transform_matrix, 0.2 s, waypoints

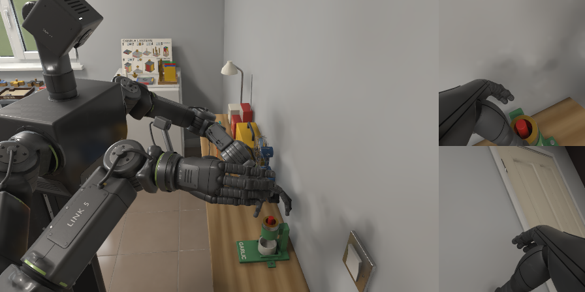R 543 -182 500, 80 55 -24, 60 -71 38, 81, tips 13 -10 103, 18 89 104, 3 90 105, -11 90 102, -24 88 86. L 573 126 154, 18 -39 -90, -94 -34 -4, 81, tips 13 10 103, 19 -81 105, 5 -85 105, -9 -33 55, -18 -33 50. Base. Camera 597 -603 791, -22 84 -50, 97 26 1
right matrix: -0.032 0.597 0.802 0.543 0.448 -0.709 0.545 -0.182 0.894 0.376 -0.245 0.500; gripper: 0.081; thumb: 0.013 -0.010 0.103; index: 0.018 0.089 0.104; middle: 0.003 0.090 0.105; ring: -0.011 0.090 0.102; little: -0.024 0.088 0.086
left matrix: 0.292 -0.939 0.183 0.573 -0.856 -0.342 -0.388 0.126 0.426 -0.043 -0.903 0.154; gripper: 0.081; thumb: 0.013 0.010 0.103; index: 0.019 -0.081 0.105; middle: 0.005 -0.085 0.105; ring: -0.009 -0.033 0.055; little: -0.018 -0.033 0.050
base: 0.000 0.000 0.000

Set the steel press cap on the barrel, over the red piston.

right matrix: -0.034 0.596 0.803 0.542 0.448 -0.709 0.545 -0.182 0.893 0.378 -0.243 0.500
left matrix: 0.291 -0.939 0.183 0.542 -0.856 -0.341 -0.388 0.155 0.427 -0.044 -0.903 0.173; gripper: 0.072; thumb: 0.013 0.004 0.104; index: 0.020 -0.080 0.105; middle: 0.005 -0.080 0.105; ring: -0.009 -0.034 0.055; little: -0.018 -0.033 0.051
